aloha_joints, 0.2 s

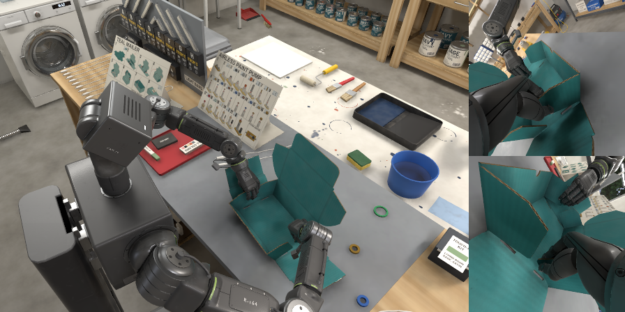R joints 51 38 -68 84 84 -49 -61, 543 -105 30, 25 0 -97, 2 100 1, 0, tips 13 33 103, 18 43 106, 3 42 105, -10 41 102, -23 39 92. L joints 71 49 -95 98 99 -41 -52, 482 124 59, 11 0 -99, -4 100 -1, 0, tips 12 -37 104, 17 -46 105, 3 -47 106, -10 -41 103, -23 -43 92. Torso joints 787. Base. Camera 9 -597 1089, 36 62 -69, 86 -51 0
[1.231, 0.852, -1.658, 1.713, 1.733, -0.716, -0.909, 0.00, 0.012, -0.037, 0.104, 0.017, -0.046, 0.105, 0.003, -0.047, 0.106, -0.010, -0.041, 0.103, -0.023, -0.043, 0.092, 0.888, 0.658, -1.187, 1.469, 1.463, -0.864, -1.066, 0.00, 0.013, 0.033, 0.103, 0.018, 0.043, 0.106, 0.003, 0.042, 0.105, -0.010, 0.041, 0.102, -0.023, 0.039, 0.092, 0.787, 0.000, 0.000, 0.000]

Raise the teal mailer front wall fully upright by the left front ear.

[1.195, 0.758, -1.634, 1.549, 1.827, -0.774, -0.999, 0.00, 0.017, -0.068, 0.084, 0.017, -0.027, 0.095, 0.004, -0.035, 0.099, -0.010, -0.040, 0.103, -0.023, -0.043, 0.092, 0.886, 0.655, -1.188, 1.460, 1.469, -0.865, -1.072, 0.00, 0.018, 0.062, 0.087, 0.015, 0.016, 0.090, 0.004, 0.038, 0.103, -0.010, 0.038, 0.100, -0.022, 0.038, 0.091, 0.787, 0.000, 0.000, 0.000]
